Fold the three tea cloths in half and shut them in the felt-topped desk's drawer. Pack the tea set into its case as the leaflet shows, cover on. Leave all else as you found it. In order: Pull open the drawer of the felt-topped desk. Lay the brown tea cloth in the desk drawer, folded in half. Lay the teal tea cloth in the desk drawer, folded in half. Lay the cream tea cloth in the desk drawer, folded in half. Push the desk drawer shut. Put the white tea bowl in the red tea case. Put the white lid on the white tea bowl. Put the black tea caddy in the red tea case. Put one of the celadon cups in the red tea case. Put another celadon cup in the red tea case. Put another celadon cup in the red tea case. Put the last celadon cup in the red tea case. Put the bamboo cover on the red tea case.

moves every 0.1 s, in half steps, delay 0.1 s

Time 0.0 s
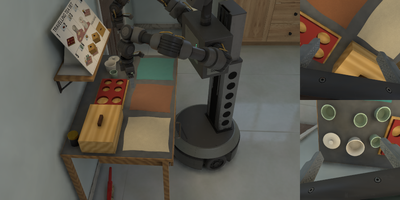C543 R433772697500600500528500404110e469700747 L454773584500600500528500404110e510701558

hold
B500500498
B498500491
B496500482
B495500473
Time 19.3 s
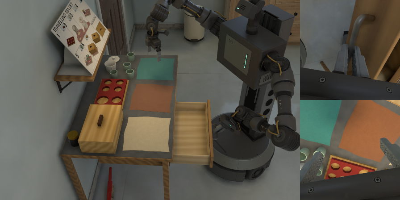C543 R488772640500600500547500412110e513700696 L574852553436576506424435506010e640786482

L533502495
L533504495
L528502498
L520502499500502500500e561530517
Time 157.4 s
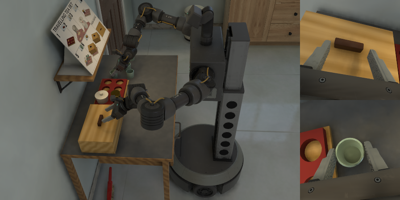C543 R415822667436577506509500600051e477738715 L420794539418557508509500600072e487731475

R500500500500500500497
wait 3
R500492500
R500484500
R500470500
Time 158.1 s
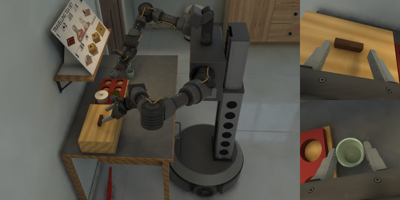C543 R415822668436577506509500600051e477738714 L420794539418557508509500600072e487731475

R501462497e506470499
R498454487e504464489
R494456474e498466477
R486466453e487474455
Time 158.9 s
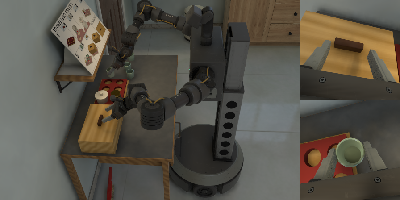C543 R411810653436577506509500600051e473730698 L420794539418557507509500600072e487732475

R478502413
R482504422
R487506435
R491510453
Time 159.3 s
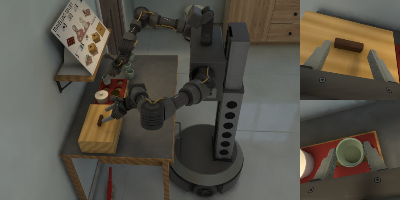C543 R407810636436576506509500600051e470732683 L420794539418557507509500600072e487731475

R495512467e496506464
R498510481
R498506492
R500502496500498500500
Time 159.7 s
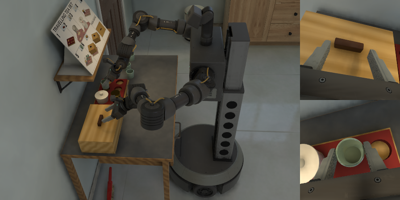C543 R405812630436576506509500600051e469733678 L420794539418557508509500600072e487732475

hold
hold
hold
R500502500
R500506500
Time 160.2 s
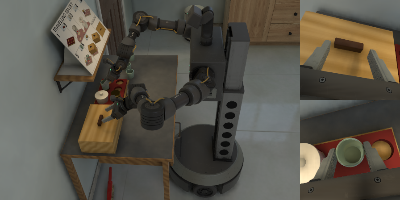C543 R405813630436576506509500600051e469734678 L420794539418557508509500600072e487732475

R500512500500502500500
R500514500
R500516500
R500516500
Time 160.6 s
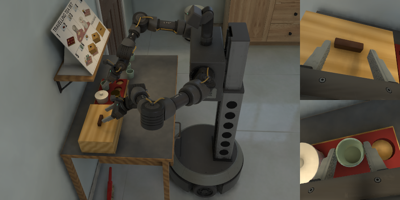C543 R405815630436576506509500600051e468735677 L420794539418557508509500600072e487732475

R501516502
R501516502
R501512502
R500508500
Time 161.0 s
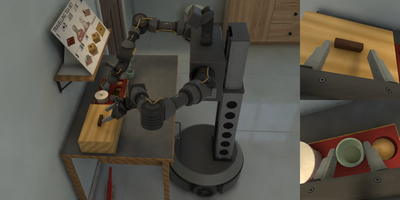C543 R405818630436576506509500600051e468737677 L420794539418557508509500600072e487732475

R500504500
hold
R500502500499500498500
hold
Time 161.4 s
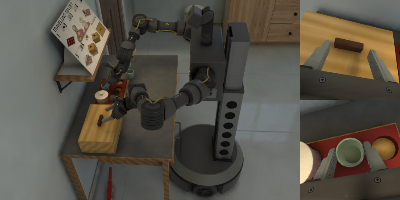C543 R405819630436576506509500600051e468738677 L420794539418557508509500600072e487732475

hold
hold
R502502499500500500511
R500500500
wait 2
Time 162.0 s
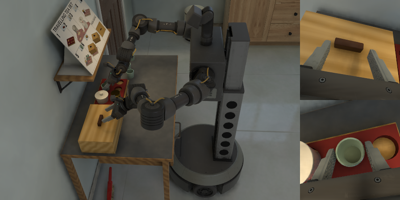C543 R405819630436577506509500600062e468738677 L420794539418557508509500600072e487732475

hold
R504494500
R506486499
R511474499
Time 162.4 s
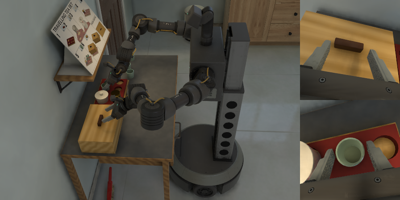C543 R406818630436577506509500600062e468738677 L420794539418557508509500600072e487732475

R514464502
R523460511
R529464524
R537474544500498500500
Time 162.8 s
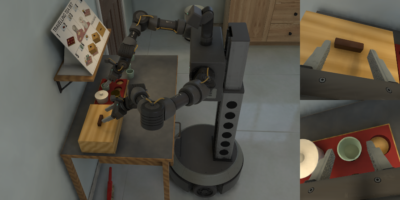C543 R409812631436576506509500600062e469733679 L420794539418557508509500600072e487732475

R545484565
R551494582e519478582
R555500591
R555504596
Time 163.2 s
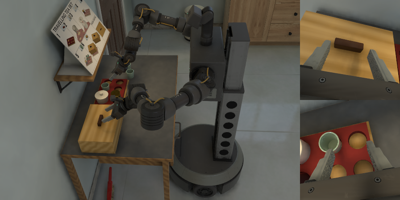C543 R419809646436576505509500600062e473727696 L420794539418557508509500600072e488732475

R555504596
R555504596
R558504597
R557504595e550498594
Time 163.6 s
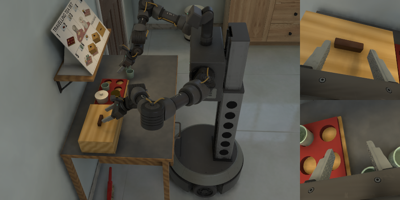C543 R429809663436576505509500600062e478727710 L420794539418557508509500600072e488732475

R555504596e557500595
R548506586
R538512575
R522520554
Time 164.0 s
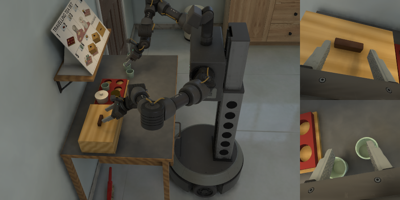C543 R440811682436576505509500600062e491729733 L420794539418557508509500600072e488732475

R507526537
R492534520
R482536509
R481534502
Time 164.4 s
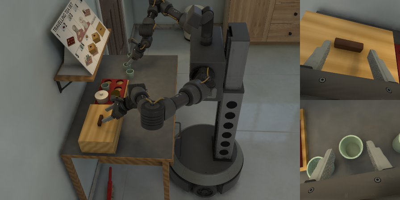C543 R439817687436577506509500600062e494736738 L420794539418557508509500600072e488732475

R483528502
R487522502
R491514500
R496506500
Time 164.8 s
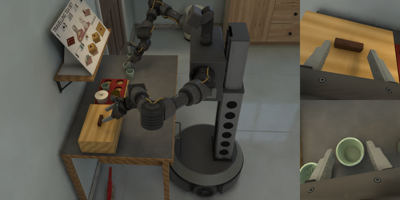C543 R437822688436577506509500600062e493740738 L420794539418557508509500600072e487732475

hold
hold
hold
R500500500500500500497
hold
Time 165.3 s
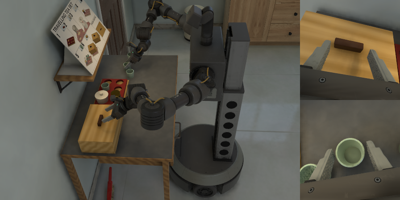C543 R437822688436576506509500600060e493740738 L420794539418557508509500600072e487732475

R500500500500500500497
hold
R500500500500500500497
hold
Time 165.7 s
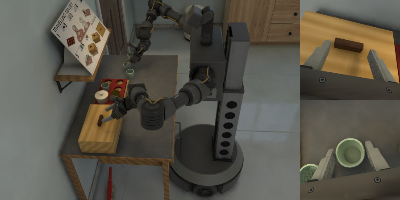C543 R436822688436576506509500600054e493740738 L420794539418557508509500600072e487732475

R500500500500500500497
hold
R502498499500500500497
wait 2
R500500500
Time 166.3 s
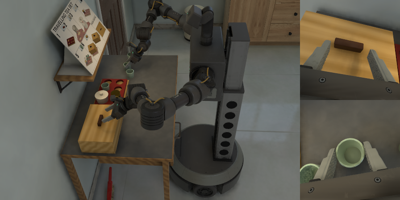C543 R437822688436577506509500600051e493740738 L420794539418557508509500600072e487732475

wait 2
R500494500
R500486500
R500472500
R500462500e505464496
R495454494
